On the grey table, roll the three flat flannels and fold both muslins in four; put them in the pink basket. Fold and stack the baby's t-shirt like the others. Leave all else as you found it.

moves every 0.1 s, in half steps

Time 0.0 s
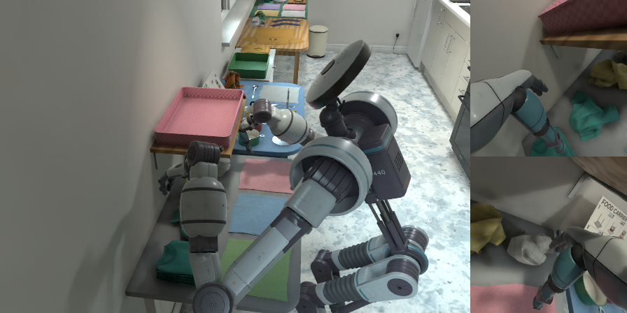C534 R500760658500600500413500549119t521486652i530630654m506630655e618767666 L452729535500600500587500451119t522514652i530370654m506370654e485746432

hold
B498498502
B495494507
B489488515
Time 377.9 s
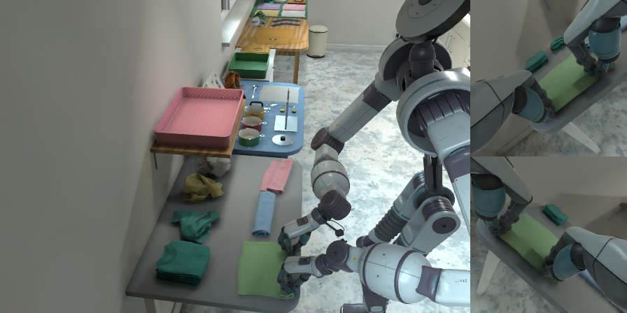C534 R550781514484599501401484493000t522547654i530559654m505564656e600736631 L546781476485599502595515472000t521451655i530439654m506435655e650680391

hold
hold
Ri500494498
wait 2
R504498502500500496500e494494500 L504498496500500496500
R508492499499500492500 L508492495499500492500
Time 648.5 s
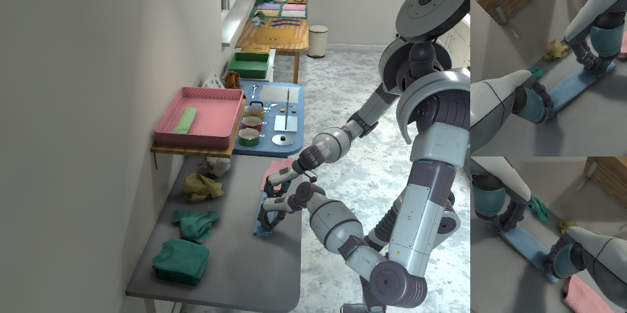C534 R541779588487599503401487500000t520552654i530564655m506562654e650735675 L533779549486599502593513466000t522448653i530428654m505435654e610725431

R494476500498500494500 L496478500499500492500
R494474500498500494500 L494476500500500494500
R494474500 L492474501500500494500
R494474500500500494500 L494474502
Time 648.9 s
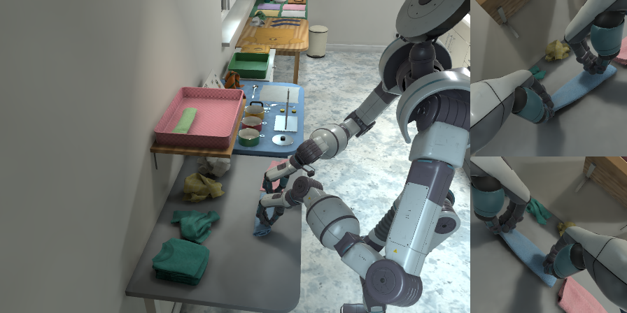C534 R539773588490599502401490500000t520552654i530564655m505562654e647734675 L532774549490600502593510466000t522448653i530428654m505435654e606723431

R494474500500500494500e476492506 L494474502500500494500e478490502
R494472500500500494500t501499499i500499499m500502500 L494472502498500494500e476490502
R494470500500500494500i500500499 L492470501498500494500e476490502
R496470498500500494500 L496468498500500494500e482492501
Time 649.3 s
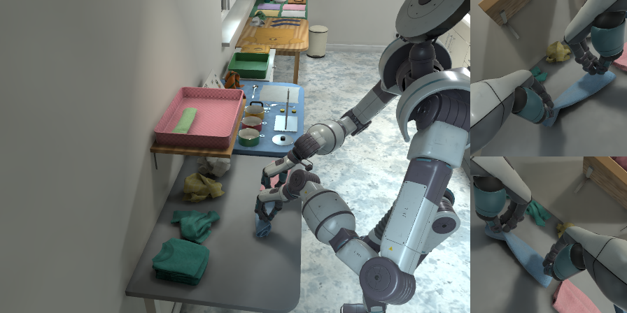C534 R538767588494600501400494500000t520550653i530565655m505564654e642733676 L531768550494600501594506465000t522448653i530429654m505435654e602722431

R496460496500500496500t502504499i500498499m501500500 L498460496500498494500e482488497
R500454494500498496500t502505499i500497499m500499500 L502454494e482486495
R501446492500498494500 L501446492500498496500
R503448490500498494500 L505448488498498494500
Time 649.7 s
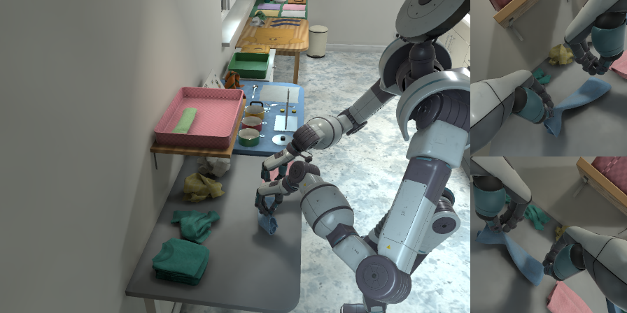C534 R538758586497600501400497499000t520551653i530565655m505564654e637732675 L532758548497600501594503467000t522448653i530429654m505435654e599719431

R503444488498498494500 L505444488498498494500
R505446488 L507446489500498494500
R507448487500498496500 L509448489
R509452485 L513452487
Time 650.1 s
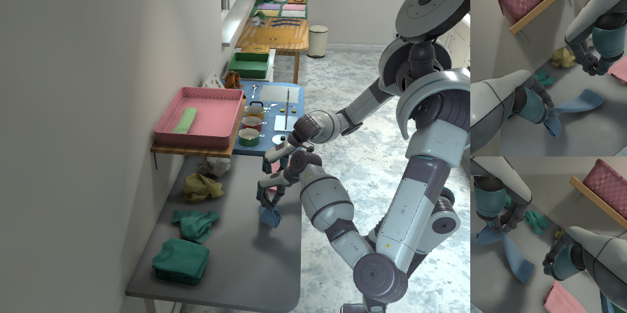C534 R540747584499600500400499498000t520552653i530565655m505564654e631731673 L534747546500600500595500468000t522448653i530429654m505435654e596716429

R511454483 L513454485498498500500
R513456483t501503499i500498499e471496490 L513454485e489480487
R513456485500498500500 L515456485500498498500
R511458487 L515458485500498498500
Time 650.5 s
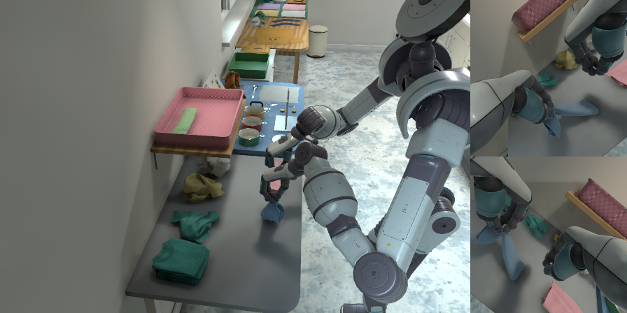C534 R542737581499600500400499497000t520552653i530566655m505564654e626731671 L536738542500600500595500469000t522448653i530429654m505435654e594712426

R509476489i500497499 L509476491
L504490496
R500500500 L500500500
hold
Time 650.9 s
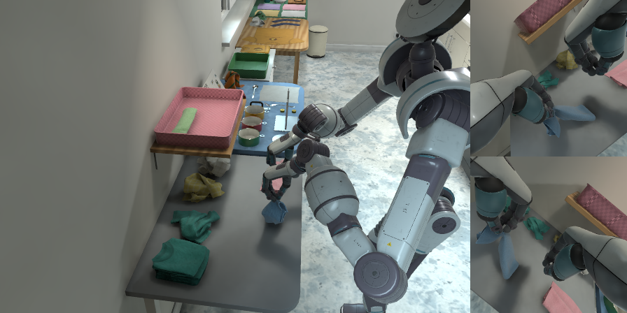C534 R543735580499600500400499497000t520551653i530565655m505564654e624731670 L537736542500600500595500469000t522448653i530429654m505435654e594711425

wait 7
Ri500498499
hold
hold
hold
R498506500t501501500i500499500m500501500 L497506488500500502500
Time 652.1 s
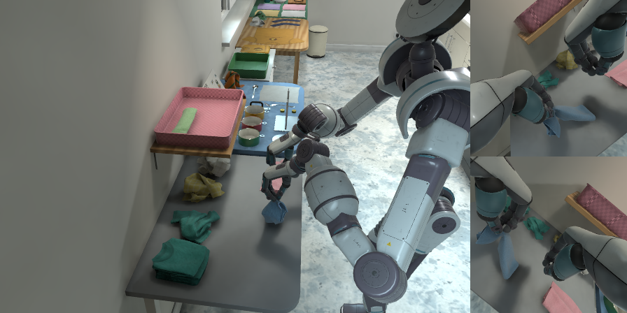C534 R543735580499600500400499497000t520552653i530566654m505564654e624731670 L537736542500600500595500469000t522448653i530429654m505435654e594711426

R496510498500500502500t501494500i500505501m500506500 L493512478
R494512498t501487500i500511500m500512500 L492518470500500504500
R494512496500500504500t501486500i500513500m500513500 L492518472
R494514496500500504500i500509500 L492520472500500504500
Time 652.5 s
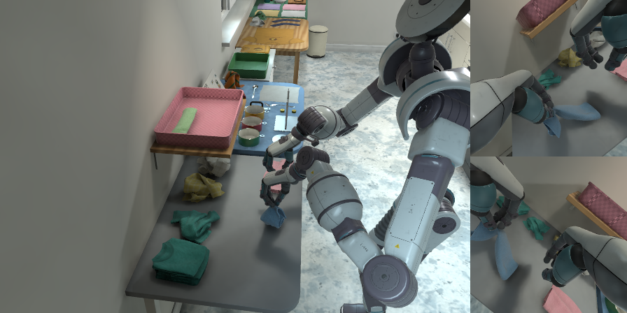C534 R542738579498600500400498497017t521539653i531577655m505576654e625731670 L535739536498600500595502469000t522448653i530429654m505435654e598708420

R496516494502500504500t500496500 L490522473
R493520492500500504500 L490530471500500504500
R493524488500500506500t500501500i499499499 L490536471502498506500
R493528484 L492542470502498506500
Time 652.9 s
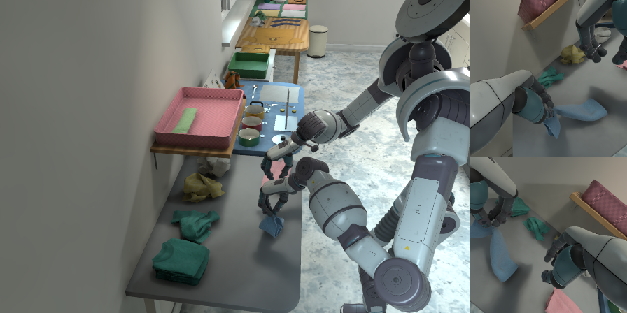C534 R540742578495600501400495497021t521537653i530578654m505579654e626732669 L533746530495600501595505470000t522448653i530429654m505435654e603705415

R493528482500500506500i500499500 L490544471500498506500e528484474
R493528482500500506500 L488546469500500506500e524484476
R493528482500500506500 L490548469e527488478
R493530482500500504500 L490550471502498504500e529492482
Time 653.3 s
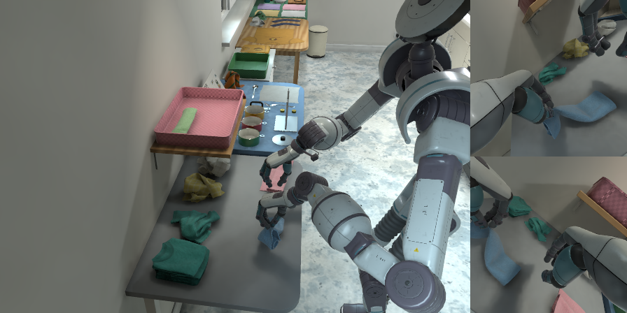C534 R539748574492600501400492497020t521538653i530578655m505579654e628735667 L531755524492600501595508470000t522448653i530429654m505435654e609703410

R491526483500500506500 L488544471502498506500
R491530485500500506500 L490546469500498506500
R493532482500500504500 L492548470500498506500
R493526480500500506500 L490544473500498506500
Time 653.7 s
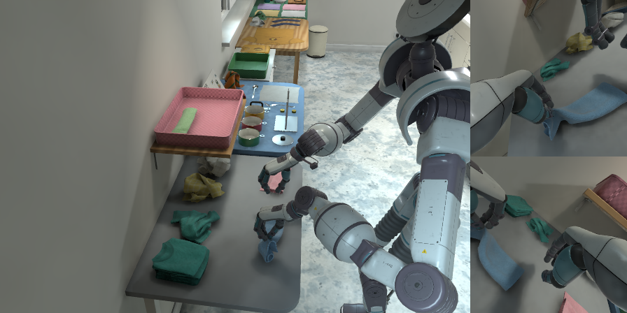C534 R537754571488599502401488497020t521538653i530578655m505579654e630736664 L529764518488599502595512472000t522448653i530429654m505435654e614702408

R493526478500500506500e499508488 L492542474500498506500
R492526474500498506500 L492538476500498506500
R490524473503500508500 L495532482503498508500
R492522466501500508500 L495526486503498508500
